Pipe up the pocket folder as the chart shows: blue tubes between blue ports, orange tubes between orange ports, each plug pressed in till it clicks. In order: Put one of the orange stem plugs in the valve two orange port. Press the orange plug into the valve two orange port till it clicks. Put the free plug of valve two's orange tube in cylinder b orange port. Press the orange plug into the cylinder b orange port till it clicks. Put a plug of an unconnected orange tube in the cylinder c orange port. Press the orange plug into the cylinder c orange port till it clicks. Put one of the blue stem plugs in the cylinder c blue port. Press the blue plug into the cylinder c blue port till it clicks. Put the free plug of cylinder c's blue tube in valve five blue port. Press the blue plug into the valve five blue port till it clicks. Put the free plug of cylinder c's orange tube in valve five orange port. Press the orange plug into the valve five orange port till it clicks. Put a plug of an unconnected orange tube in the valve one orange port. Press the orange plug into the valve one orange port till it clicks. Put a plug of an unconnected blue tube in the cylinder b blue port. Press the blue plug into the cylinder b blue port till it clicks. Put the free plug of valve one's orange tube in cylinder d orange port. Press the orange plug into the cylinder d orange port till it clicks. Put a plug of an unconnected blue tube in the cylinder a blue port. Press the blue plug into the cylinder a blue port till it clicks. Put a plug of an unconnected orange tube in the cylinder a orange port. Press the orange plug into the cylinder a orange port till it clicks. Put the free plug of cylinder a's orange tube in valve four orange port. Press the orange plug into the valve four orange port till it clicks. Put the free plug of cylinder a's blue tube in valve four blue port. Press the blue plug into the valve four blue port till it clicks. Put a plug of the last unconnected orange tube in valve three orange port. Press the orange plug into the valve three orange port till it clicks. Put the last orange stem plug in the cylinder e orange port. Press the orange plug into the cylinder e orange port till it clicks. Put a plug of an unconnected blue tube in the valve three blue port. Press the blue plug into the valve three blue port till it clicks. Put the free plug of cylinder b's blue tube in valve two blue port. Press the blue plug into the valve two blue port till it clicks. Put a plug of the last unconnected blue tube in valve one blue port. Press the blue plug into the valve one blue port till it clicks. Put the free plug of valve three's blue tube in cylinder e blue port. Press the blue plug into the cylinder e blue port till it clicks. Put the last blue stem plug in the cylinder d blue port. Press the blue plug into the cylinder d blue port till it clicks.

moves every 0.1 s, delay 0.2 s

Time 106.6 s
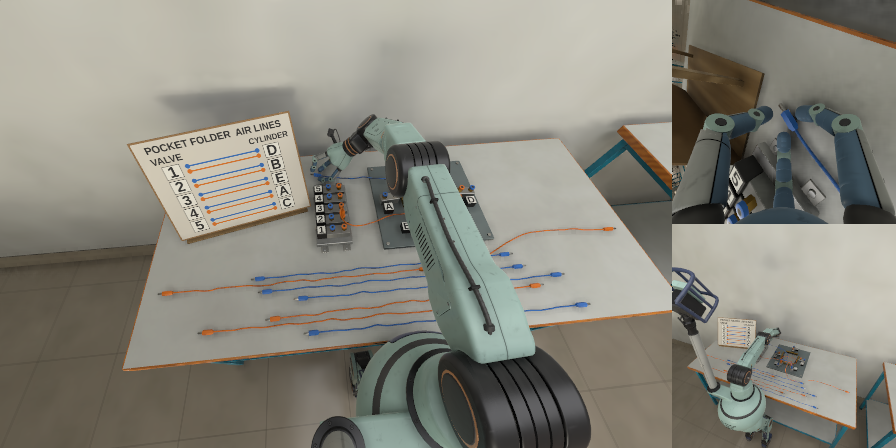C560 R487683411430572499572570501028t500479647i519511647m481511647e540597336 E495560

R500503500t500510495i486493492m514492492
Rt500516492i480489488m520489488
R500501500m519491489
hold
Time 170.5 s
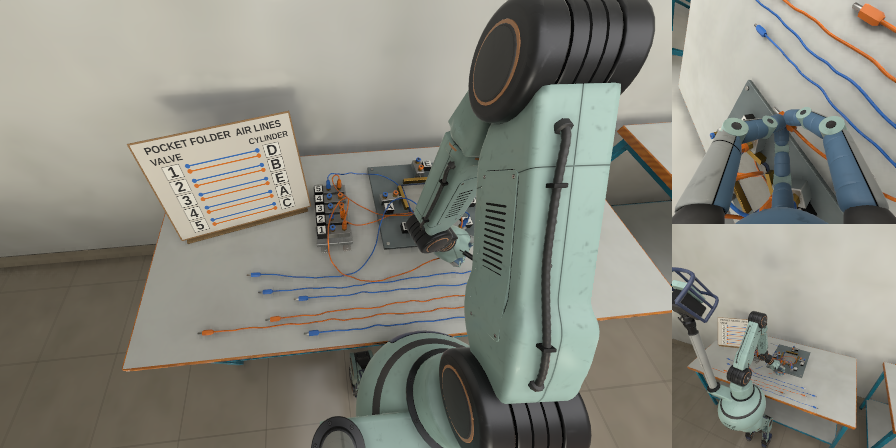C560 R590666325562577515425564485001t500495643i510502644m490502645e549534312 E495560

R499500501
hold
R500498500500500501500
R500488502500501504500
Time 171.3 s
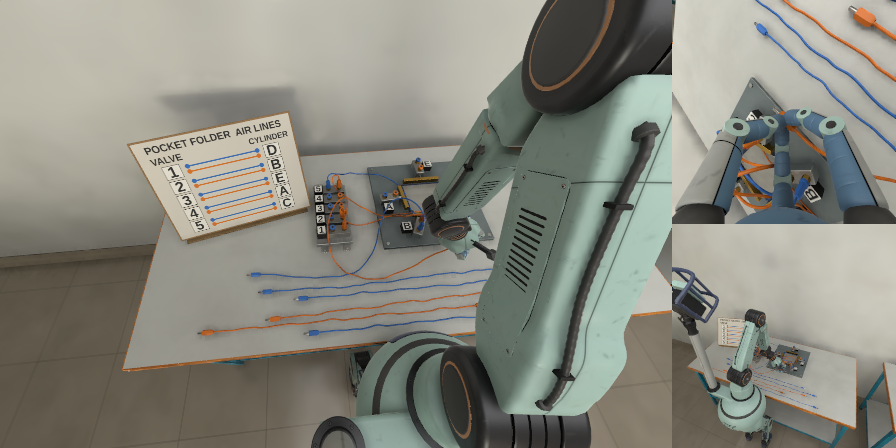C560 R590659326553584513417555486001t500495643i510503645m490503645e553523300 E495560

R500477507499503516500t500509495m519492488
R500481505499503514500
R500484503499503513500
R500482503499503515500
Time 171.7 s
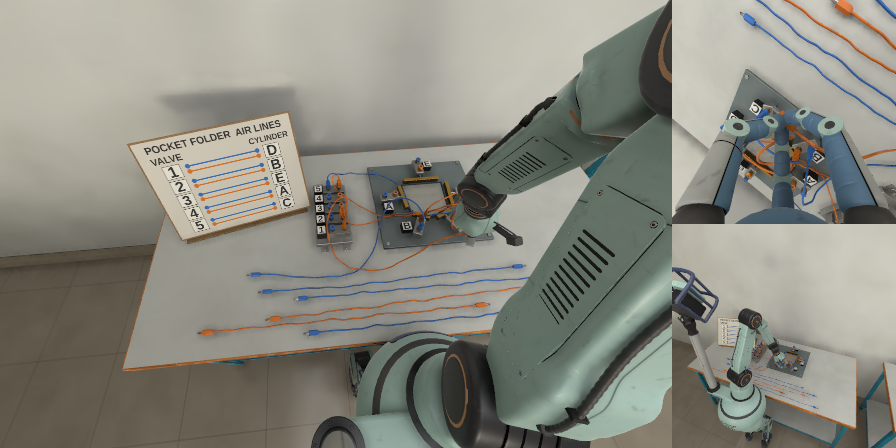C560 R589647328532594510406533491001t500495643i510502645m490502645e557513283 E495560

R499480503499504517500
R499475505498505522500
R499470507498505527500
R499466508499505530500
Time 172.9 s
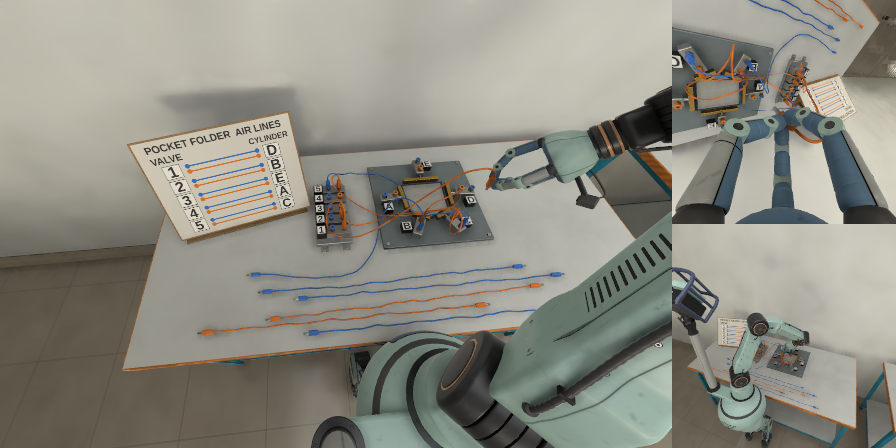C560 R587604336434574512427433513001t500495643i510502645m490502645e574512275 E495560

R498495500
hold
hold
hold
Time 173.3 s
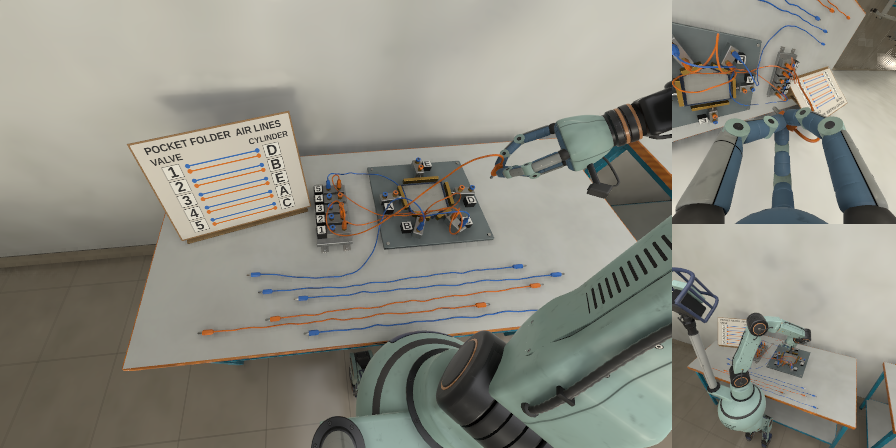C560 R586598337431572512430430514001t500495643i510502645m490502645e574512275 E495560

R500500500
R502499502
R510494508
R518489515
R524486521
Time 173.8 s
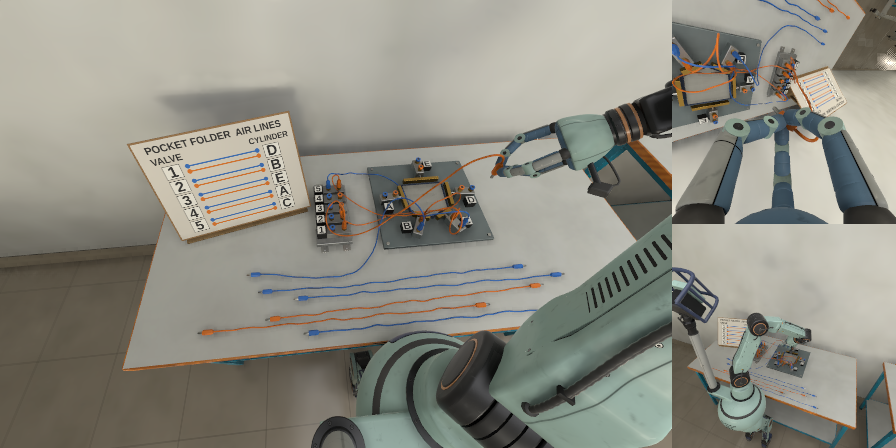C560 R587598338431572512430430514001t500495643i510502645m490502645e575512275 E495560

R526485523
R527484523
R527483524
R528484524
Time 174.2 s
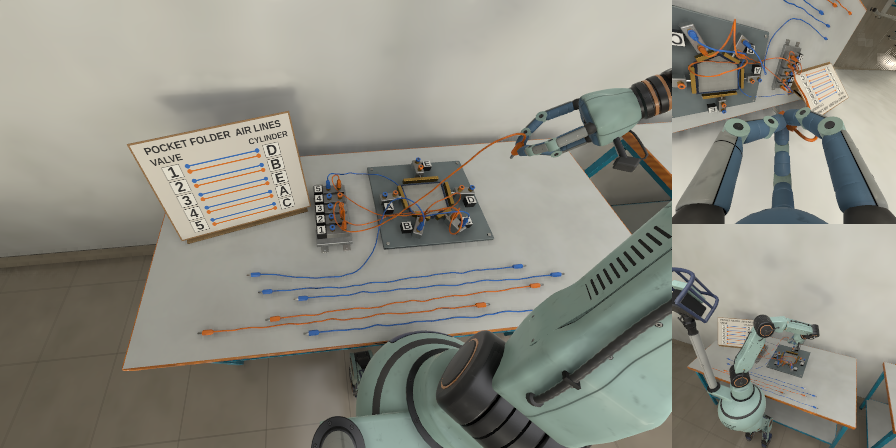C560 R597592346431572512430430514001t500495643i510502645m490502645e581517280 E495560

R528484524
R527484523
R526484523
R522486520
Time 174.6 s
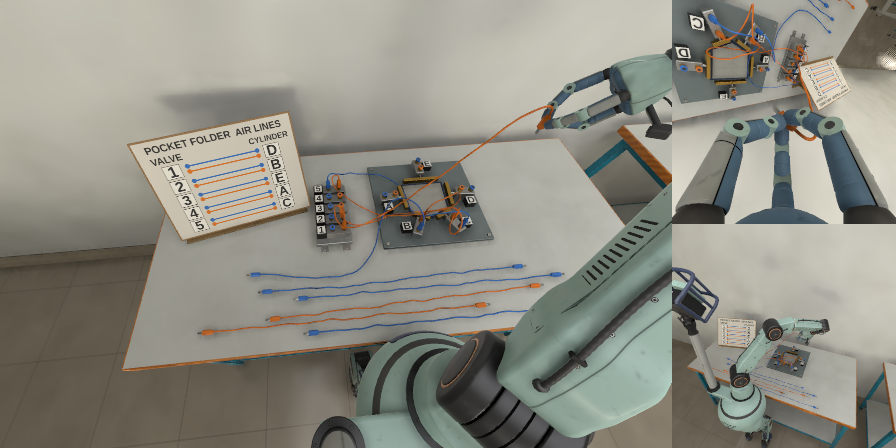C560 R610584357431572512430431514001t500495643i510502645m490502645e590525288 E495560

R517489516
R509494508
hold
hold
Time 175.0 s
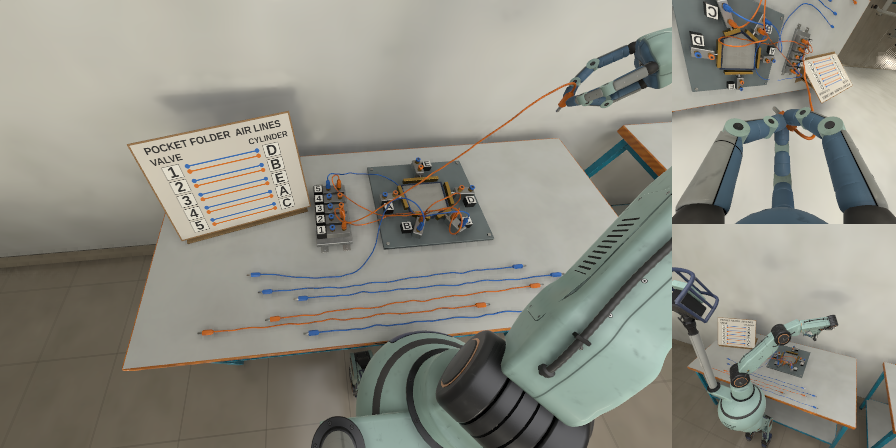C560 R619579364432572512429431515001t500495643i510502645m490502645e599536295 E495560

R500500500
hold
hold
hold
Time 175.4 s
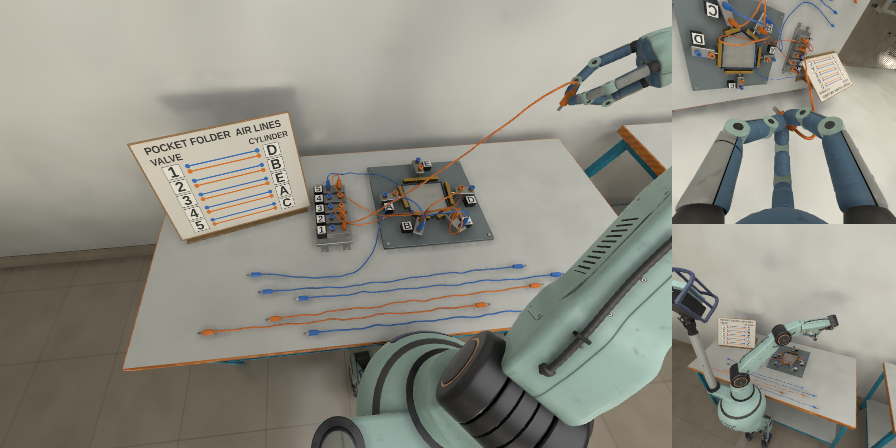C560 R619579364431572512430430514001t500495643i510502645m490502645e600537296 E495560

hold
hold
hold
hold
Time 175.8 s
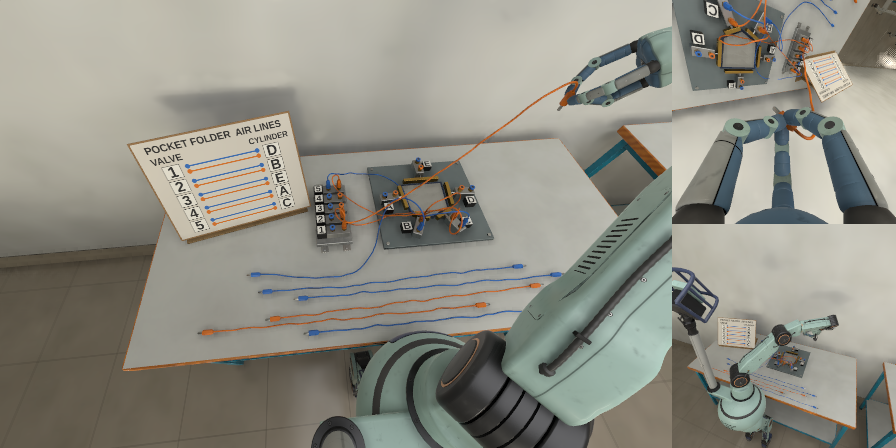C560 R619579364431572512430430514001t500495643i510502645m490502645e600537296 E495560

hold
hold
hold
R505500490
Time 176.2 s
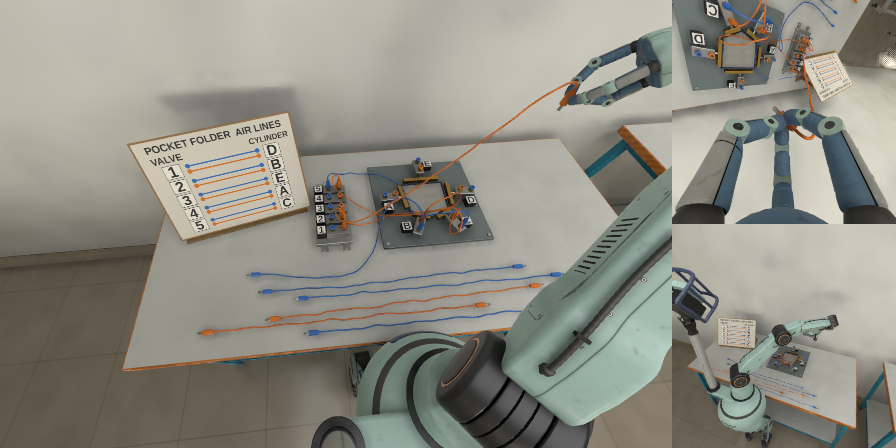C560 R619579364431572512430430514001t500495643i510502645m490502645e600537296 E495560

R511500479
R515500473
R515500473
R515500473
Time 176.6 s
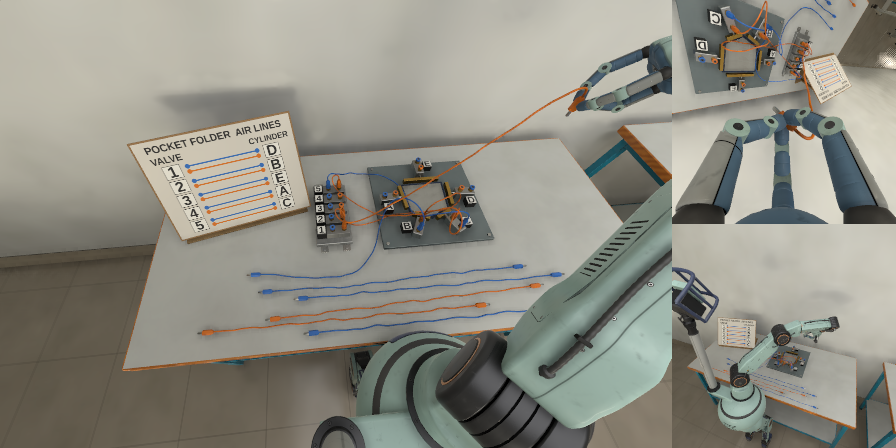C560 R622579358431572512430430514001t500495643i510502645m490502645e600535293 E495560

R515500473
R515500473
R515500473
R514500474
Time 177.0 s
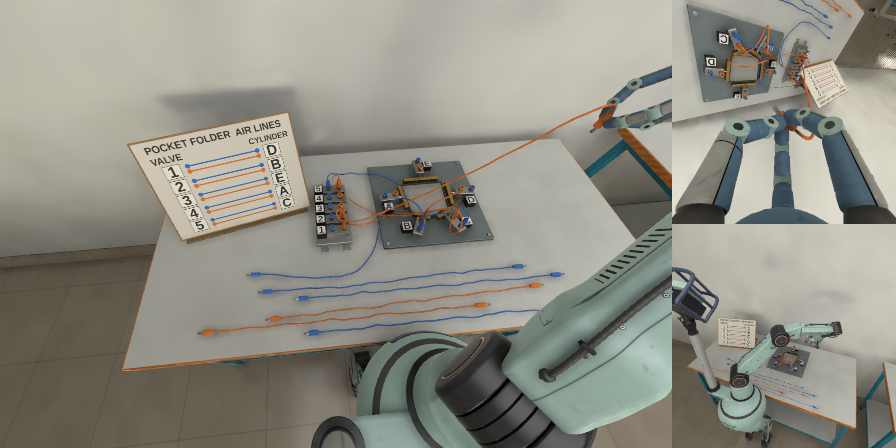C560 R628579346431572512430430514001t500495643i510502645m490502645e601532287 E495560

R512500478
R507500487
hold
hold
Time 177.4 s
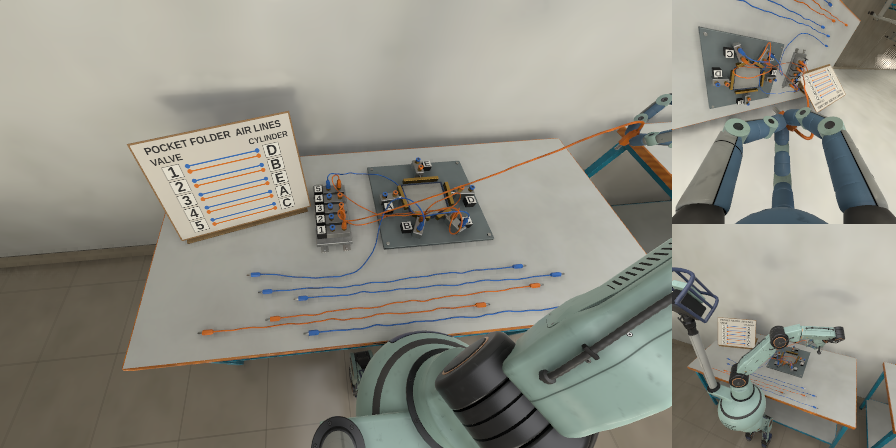C560 R634579336431571512430430514001t500495643i510502645m490502645e603530282 E495560

hold
hold
hold
hold
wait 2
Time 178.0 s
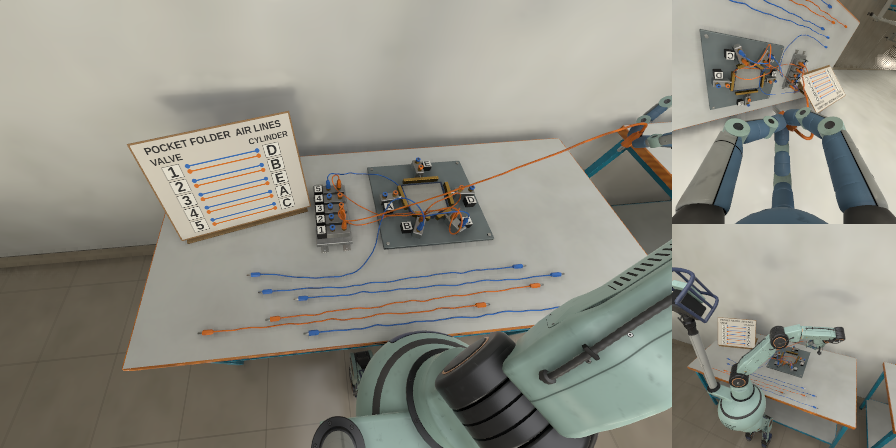C560 R634579335431572512430430514001t500495643i510502645m490502645e603529281 E495560

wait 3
R499512504
R497526510
R496539515500500501500
R495548518501501502500
R494553521501501503500
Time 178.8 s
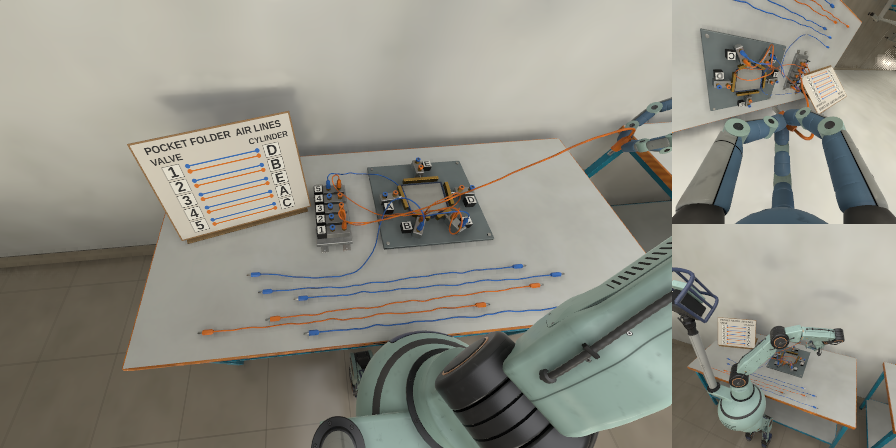C560 R633584337431572512430430514001t500495643i510502645m490502645e604531283 E495560

R493555523501501503500
R491553526502501502500
R488552528502502503500
R485549532502502503500
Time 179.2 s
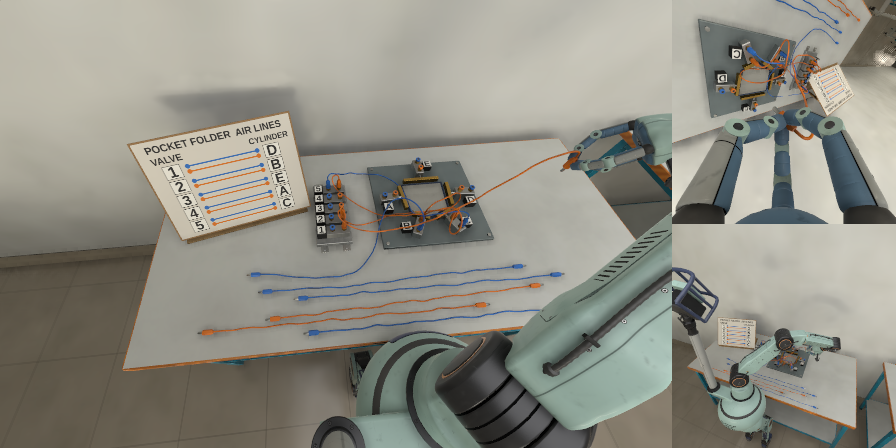C560 R631607346428568513433427514001t500495643i510502645m490502645e607539290 E495560

R484546535502502503500i480492488
R481543537501502503500
R479541539501502503500
R479541539502502502500
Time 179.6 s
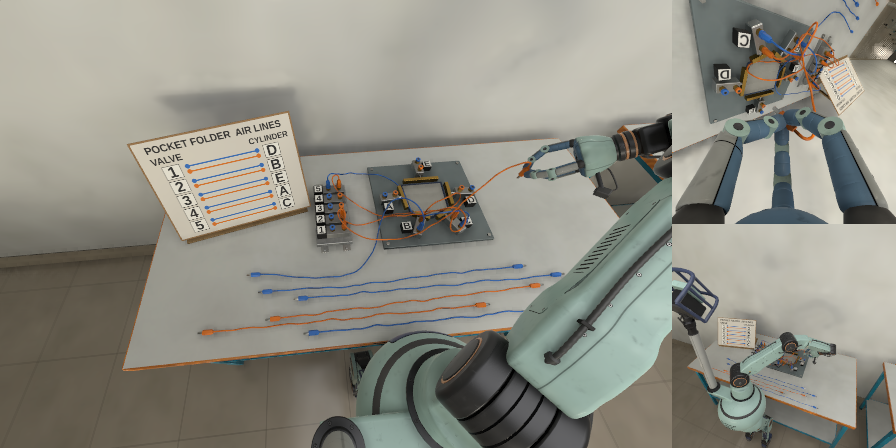C560 R625629361425564516437423513001t500495643i510502645m490502645e611552300 E495560

R480541536502501502500
R482541530
R487538522
R492533512501501500500
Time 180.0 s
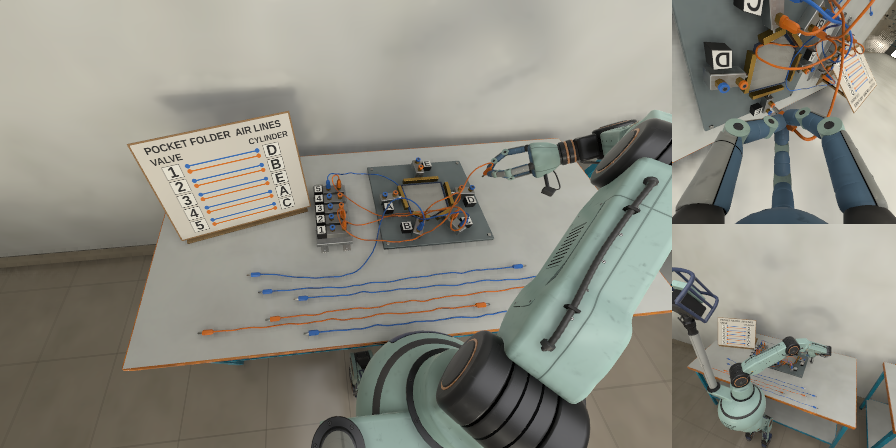C560 R616647377423561518440421513001t500495643i510502645m490502645e610570310 E495560

R497526505
R499515502
hold
hold
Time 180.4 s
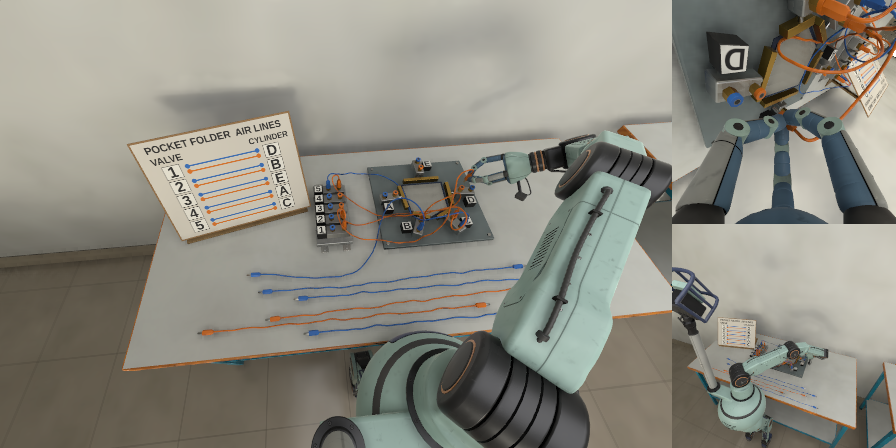C560 R612662384423560519441420512001t500495643i510502645m490502645e609583315 E495560

hold
R503503496
R505507494499500499500
R503507496
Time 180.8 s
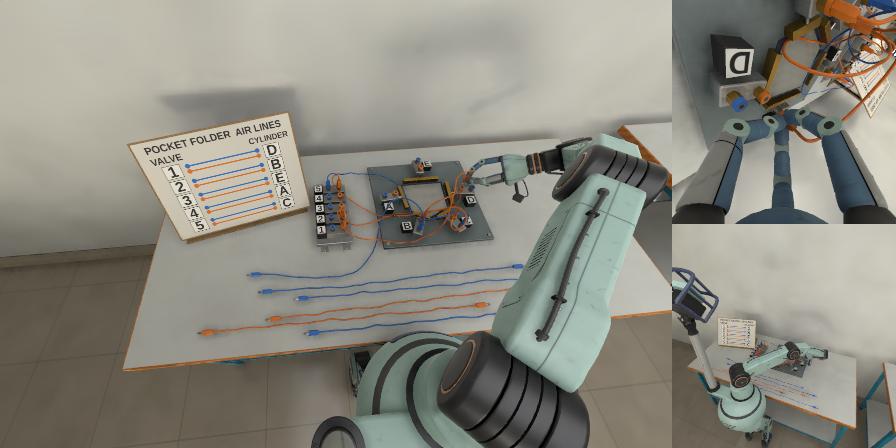C560 R612663384423560520441420512001t500495643i510502645m490502645e609583315 E495560

R499504500
R497503503
R497503503
R500503502
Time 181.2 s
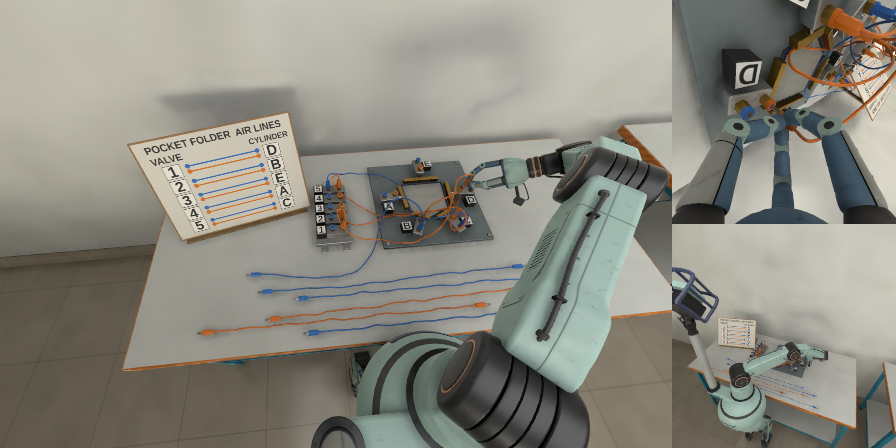C560 R613666382423561519440421513001t500495643i510502645m490502645e610584314 E495560

R502501500
R502500498
R500500498i480493487
R498500499
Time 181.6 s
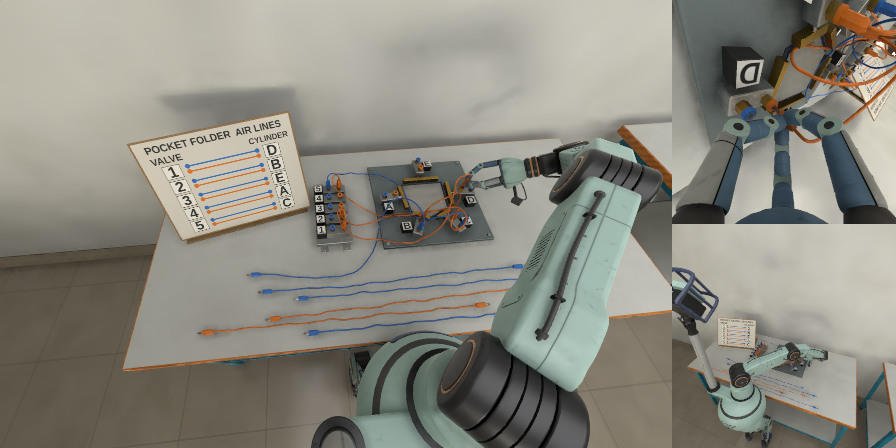C560 R612667383423561519440421513001t500495643i510502645m490502645e610586315 E495560

R498501500
R499501501
R500501501
hold
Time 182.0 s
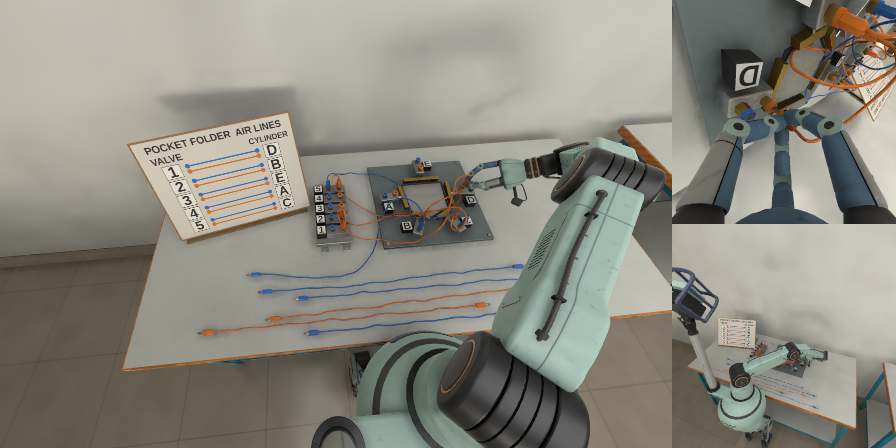C560 R612667383423561519440421513001t500495643i510502645m490502645e610585315 E495560

hold
hold
hold
R500502501
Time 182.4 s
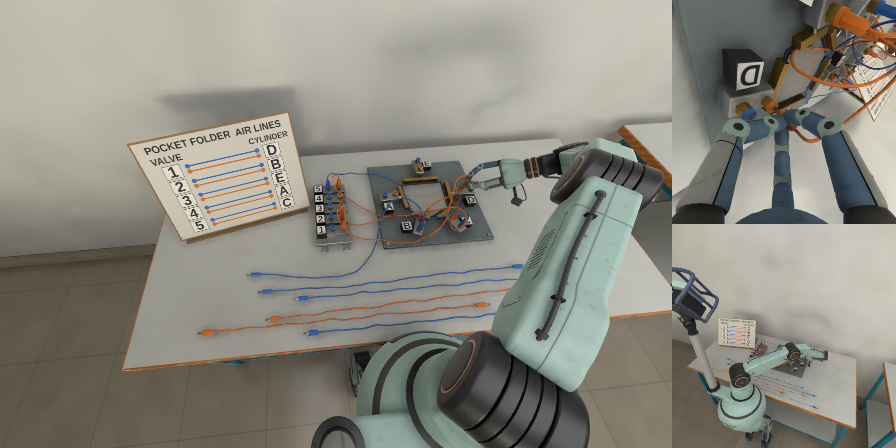C560 R612667383423561519440421513001t500495643i510502645m490502645e610585315 E495560

R499504500
R499505500i481492488
R499505500
hold
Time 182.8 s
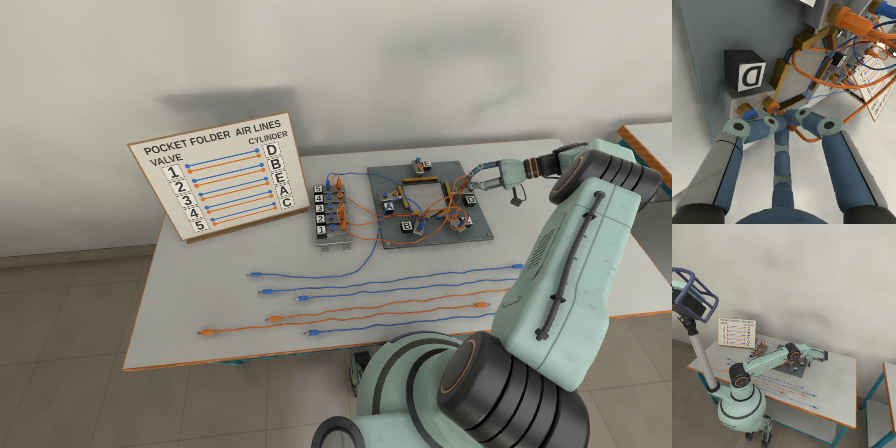C560 R612668383423561519440421513001t500495643i510502645m490503645e610586315 E495560

hold
hold
R499504500t500515490i473488479m527487479
R499506500t500516489i471487477m528486477
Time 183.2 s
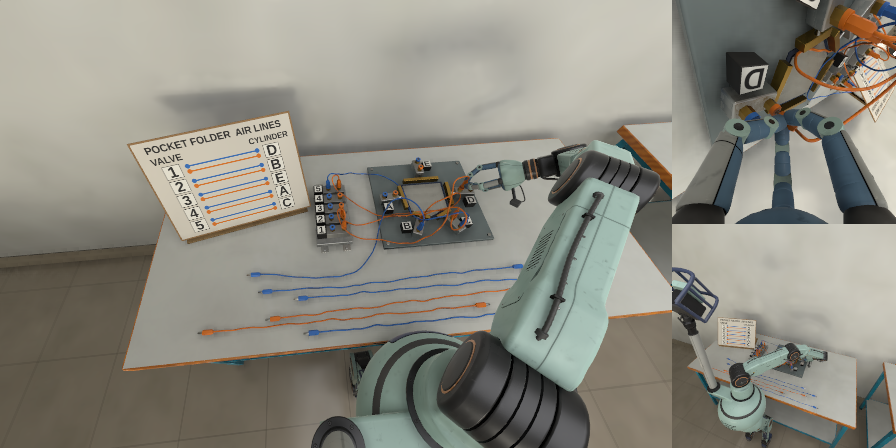C560 R612669383423561519440421513000t500496643i510502646m490503645e610587315 E495560

R499504501499500497500t500510494i478491485m521490485
R498500501498500492500t500496500i493499495m507499495
R496494500495500481500t500487504i504505501m496505501
R495489500492500470500t500487504i506507501m494506501
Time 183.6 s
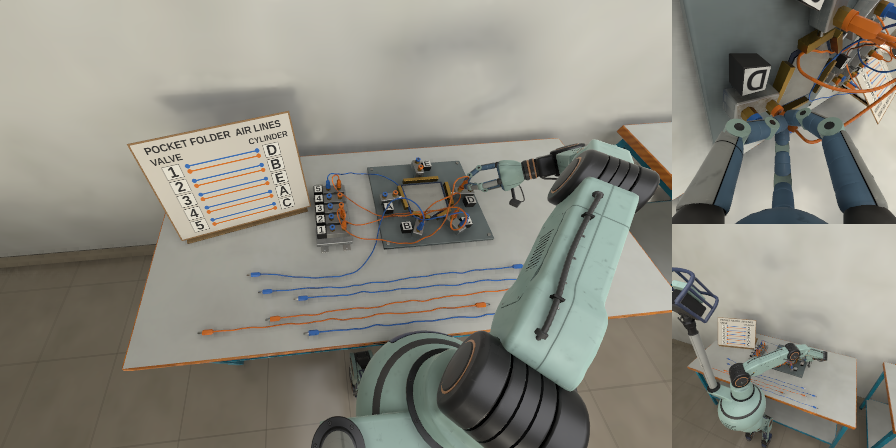C560 R612669383425564519438423514000t500497642i510503646m490503645e610586315 E495560

R492485500491500462500i507507502m494507502
R490485500490499458500t500497501i504506501
R490486501491499461500i501501500m499504501
R492489503493500467500t500505500i496498500m504498500
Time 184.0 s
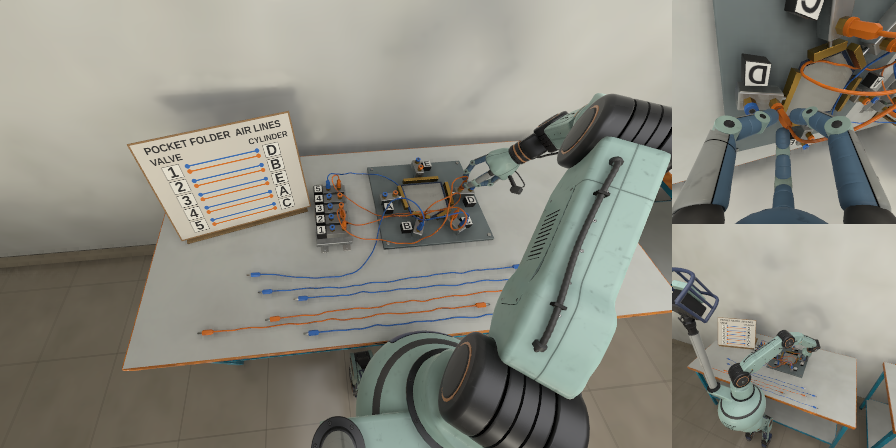C560 R611665383462592509411460521019t500484646i515509646m484508646e597563317 E495560

R496494502496500480500i496497500
Rt500505500i496497500m505496500
Rt500505500i496497500m505497500
R500500500t500505500i496497500m505497500
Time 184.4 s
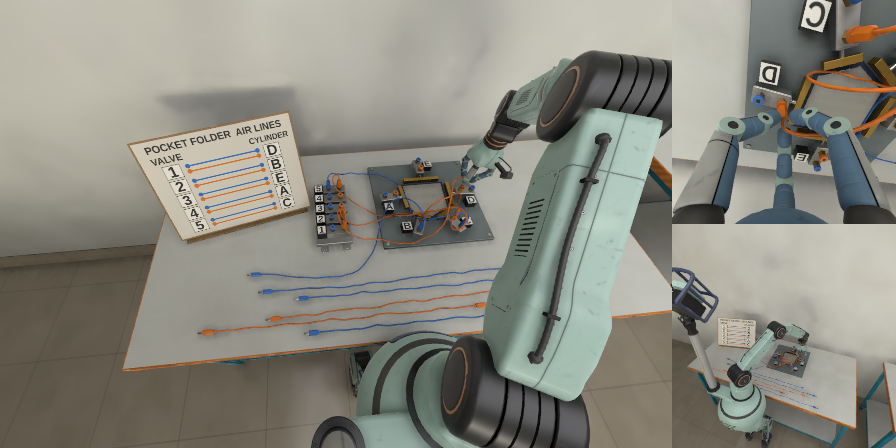C560 R609662383499600500403499522013t500488646i513508647m487508647e581549318 E495560

Rt500505500i496497500m505497500
Rt500505500i495497500m505497500
Rt500505500i495497500m506496499
Rt500507499i495497499m503498498
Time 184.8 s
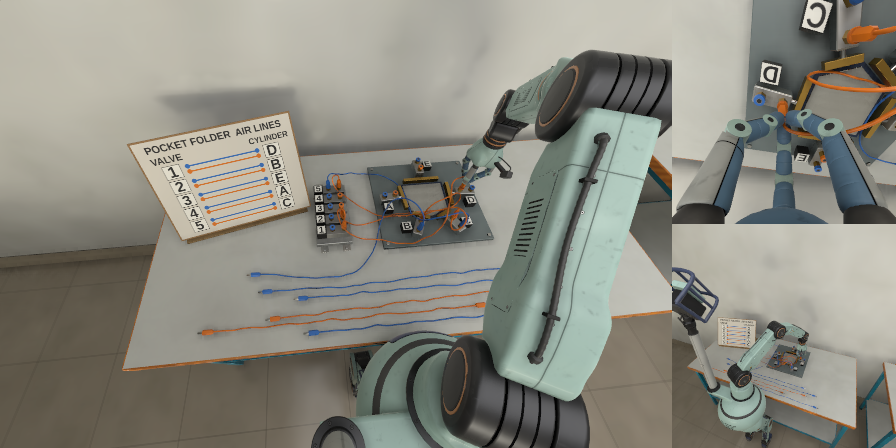C560 R609662383500600500403500522003t500492647i509505647m491506648e580549318 E495560

Rt500503498i494497499m503498498
R500502500i494496499
Rt500502498i494496499
Rt500514494i487492491m515490491
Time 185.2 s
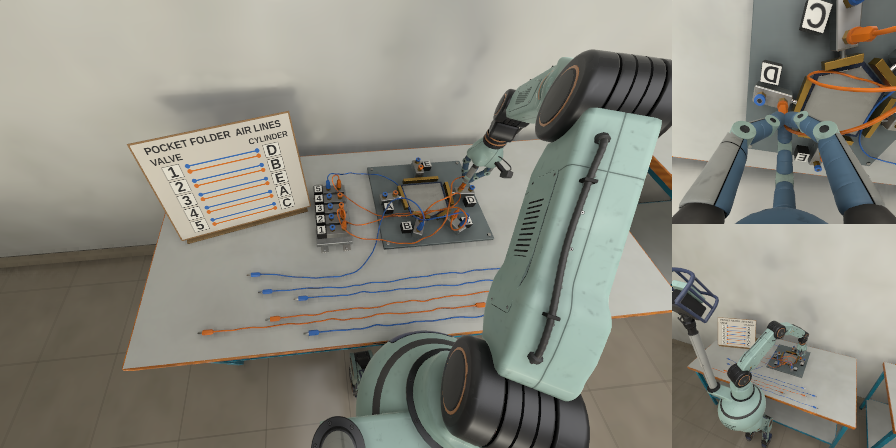C560 R609662383500600500403500522001t500493648i506504648m491506648e580549318 E495560

Rt500524487i476487480m527484480
R500502500t500530479i469482468m535480469
R501505500
R501509500i470480470
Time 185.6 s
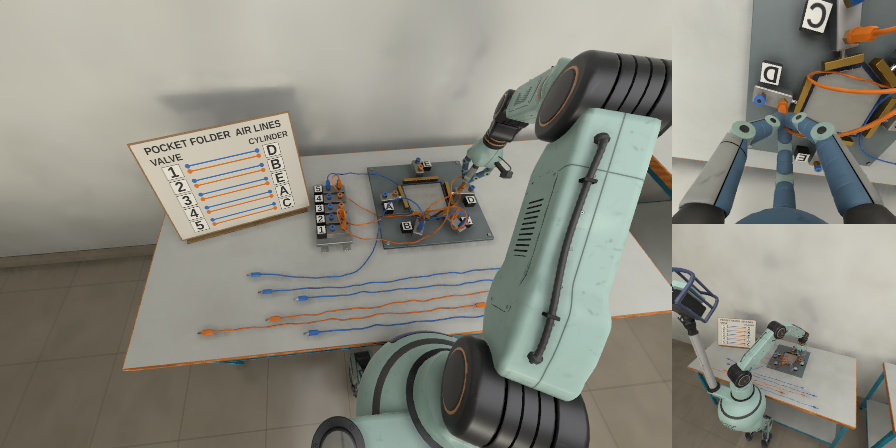C560 R609662383500600500403500522000t500494648i504504648m491507648e580549318 E495560

R500511500i471480471
R500512500t500528481
R500510500
Rt500524484i475482477m530481476
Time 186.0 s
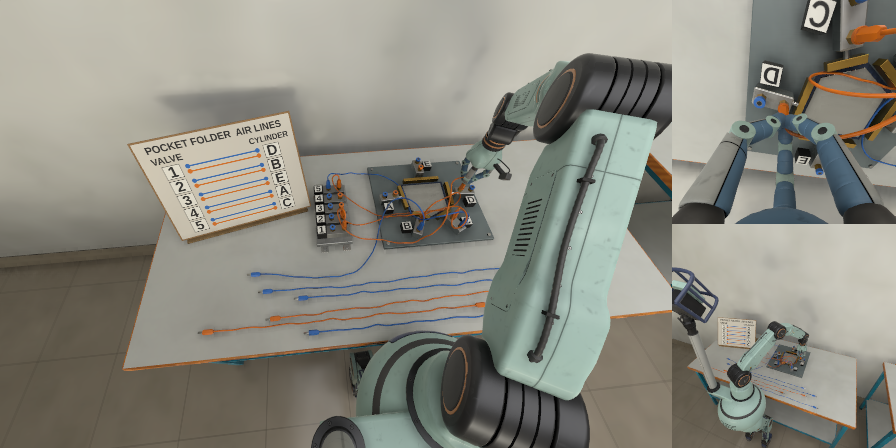C560 R610664384500600500403500522000t500495647i502505647m492507648e581551319 E495560

Rt500520488i479485482m525483481
Rt500516491i484487487m521486486
R500508500t500514493i487489490m518488489
R500503500t500506495i494493493m511491492
R500497500t500492499i507501498m498499497
R500494500t500483500i517507500m489504499
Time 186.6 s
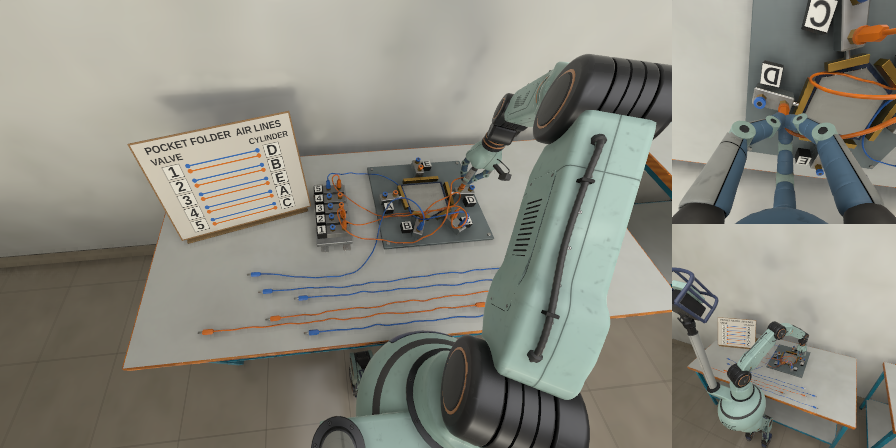C560 R610664384500600501403500522000t500495647i503505647m492507648e581551319 E495560

R500489500t500481500i517509501m487506500
R500479500i514508501m488507500
R500472499t500495500i506503501m494503501
R500468500i502501500m498501500
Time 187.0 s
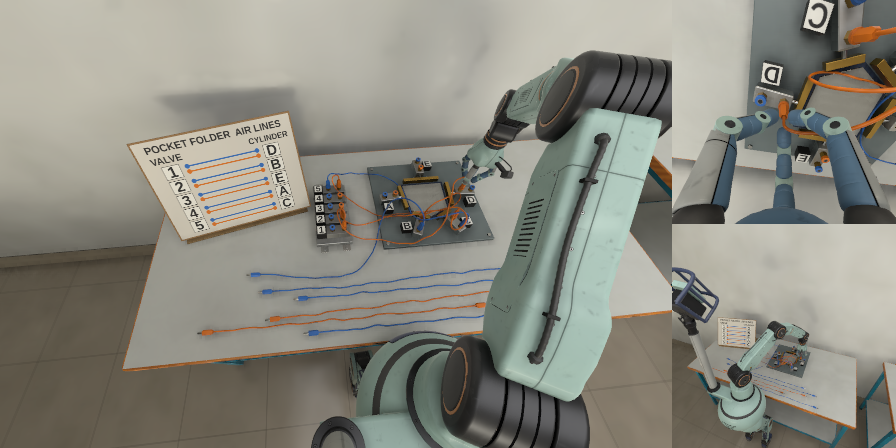C560 R610661383500600500403500522021t500481647i515509646m484509646e580549317 E495560

R500468498
R503472489499499499500m501500500
R507478477499498496500
R512489460500496491500
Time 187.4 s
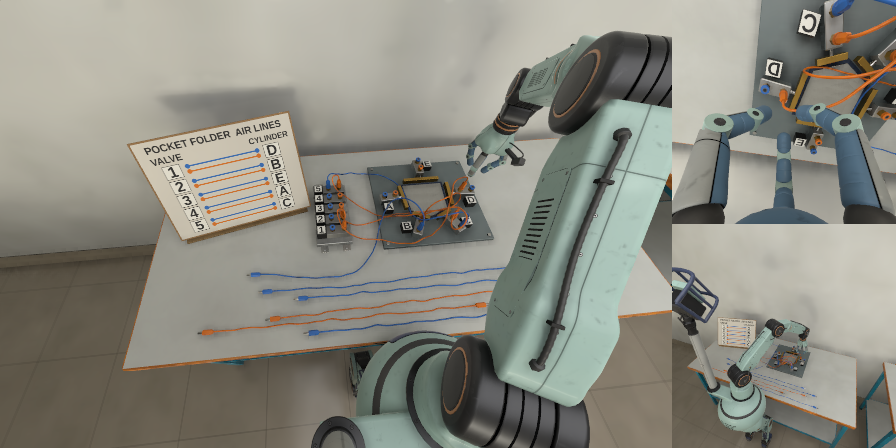C560 R610648383500600500403500522033t500476647i521512647m478512647e578542313 E495560

R515501446500494486500
R516510440499493482500
R516516440498492479500
R514517447498492479500
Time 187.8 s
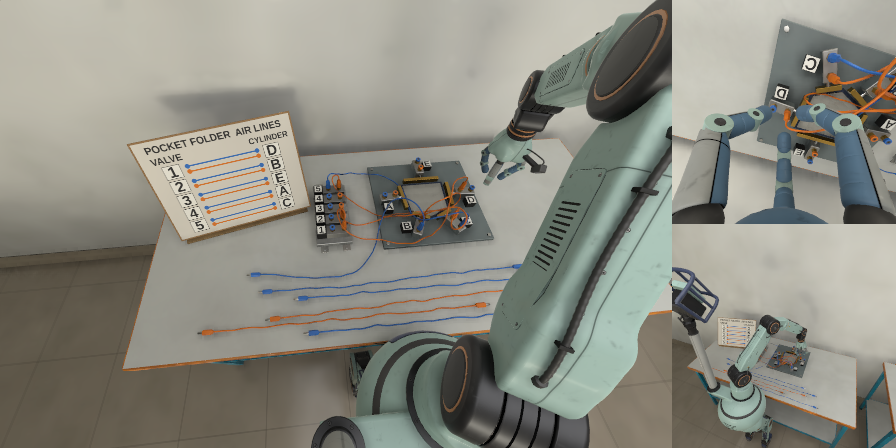C560 R614643367512599500402512517033t500476647i521512647m479512647e575529303 E495560

R512517454499492481500
R510517460499493483500
R509518465499494485500
R509521466499494486500
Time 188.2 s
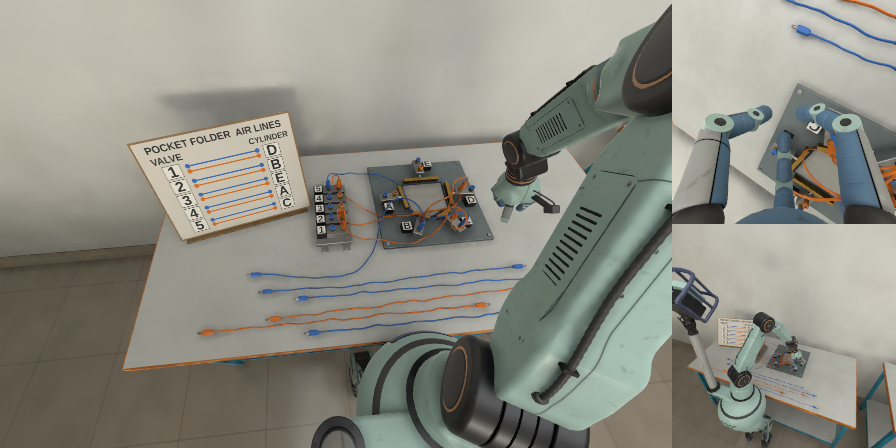C560 R621649343541591502409541505033t500476647i521512647m479512647e571522295 E495560

R509525465499494485500
R512533465500494485500
R514541468500494486500
R513541479500495490500
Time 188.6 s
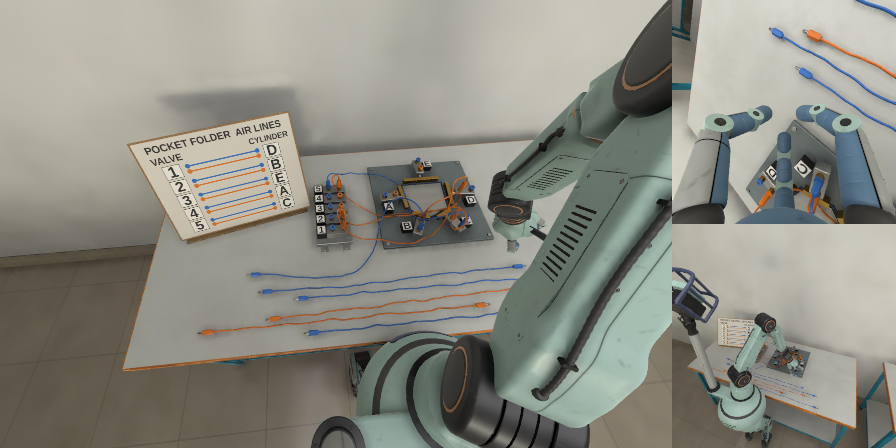C560 R625658327559580504420559496033t500476647i521512647m479512647e573525299 E495560

R511537491
R507522497
R503508499
R501501500501500499500
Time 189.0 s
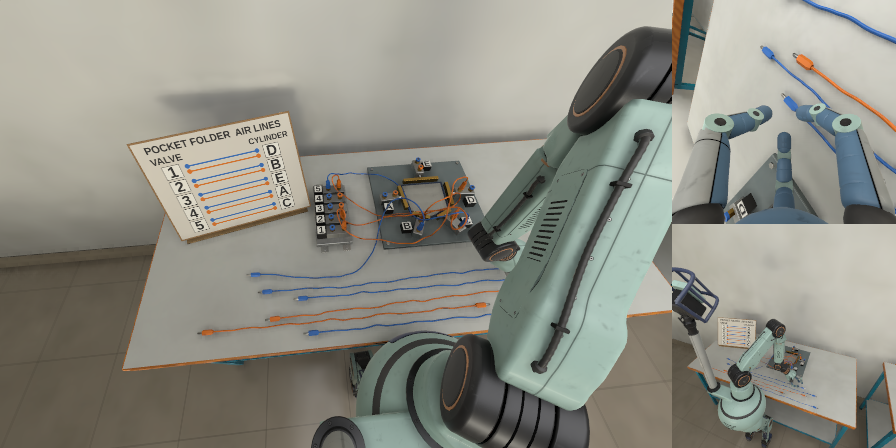C560 R631675317570571509429570490033t500476647i521512647m479512647e583543312 E495560

hold
hold
R507506501
R514513502499501500500
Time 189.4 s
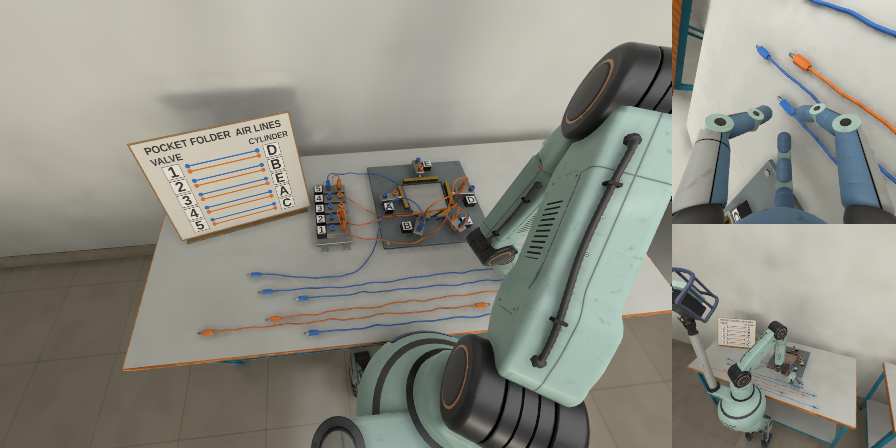C560 R632677317570571509430571491033t500476647i521512647m479512647e584546314 E495560

R515514502499502500500
R512512502500502500500t500506500i495497500m505497500
R507509501t500512500i490494500m510494500
R504506500i490494500m510494500
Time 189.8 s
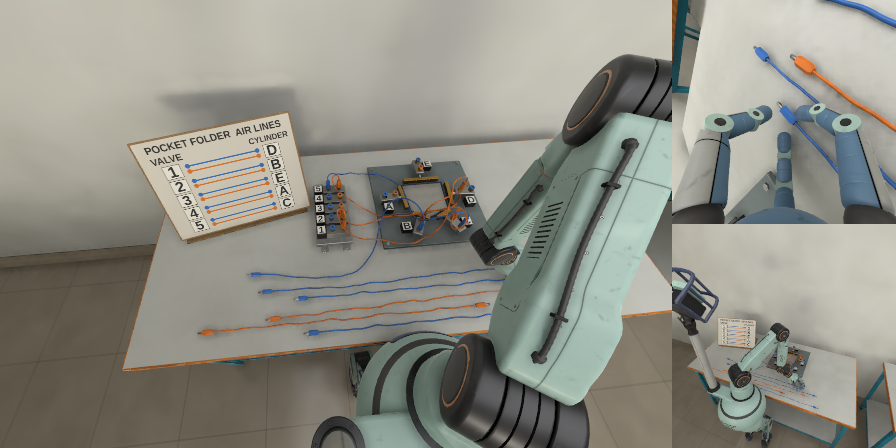C560 R636681317570571508430571491033t500476647i521512647m479512647e588550314 E495560

R502504500t500503499i496498499m504498499
R501504500t500507496i490495495m510495495
Rt500512493i484492490m516492490
Rt500515492i481491488m519491488
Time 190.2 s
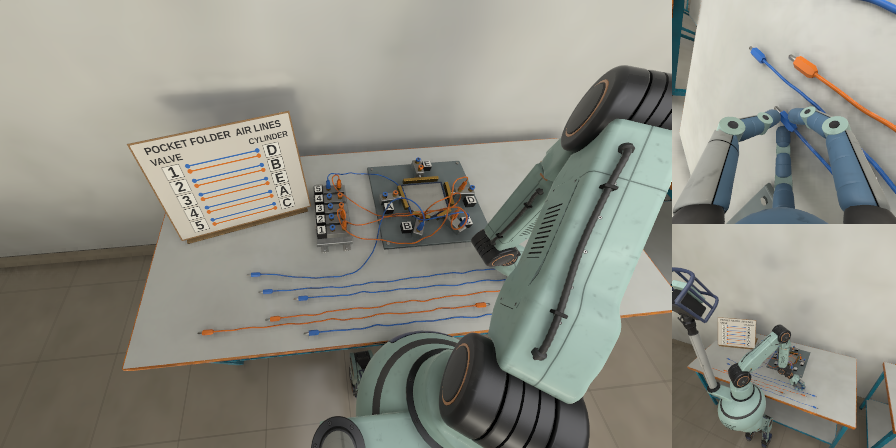C560 R638684318570571507430571492012t500487647i513506647m487506647e590553315 E495560

Rt500510495
Rt500507496i484495491m516495491
hold
hold
Ri484496491
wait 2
R496489502500500501500
R492475506499500503500
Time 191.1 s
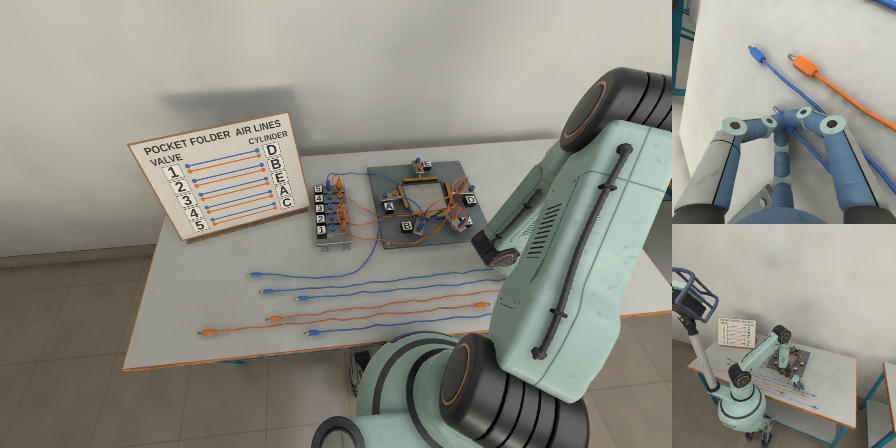C560 R639685318571571507430571492002t500494642i510502644m490502644e591553315 E495560

R483463509498499506500
R475457511497498510500
R469459511495498514500
R466461512494497516500
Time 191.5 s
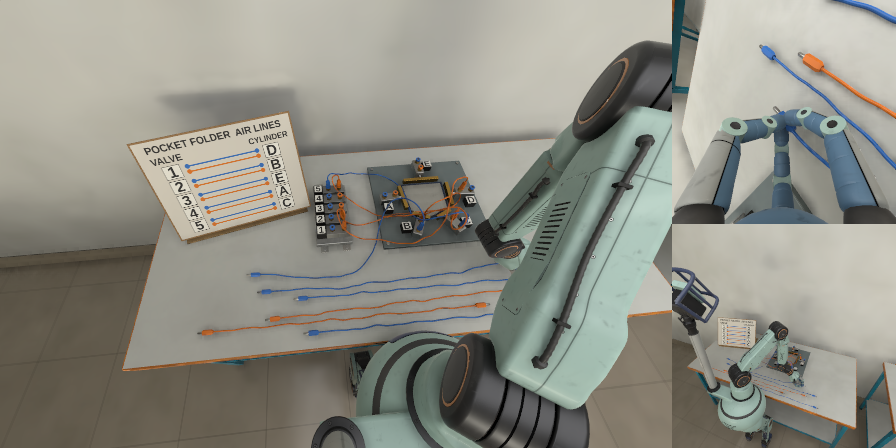C560 R634675320567574507427567491002t500494642i510502644m490502644e584542310 E495560

R468469512495497515500
R471477510496497514500
R473482510496497514500m517496491
R475484510496497513500m517496490
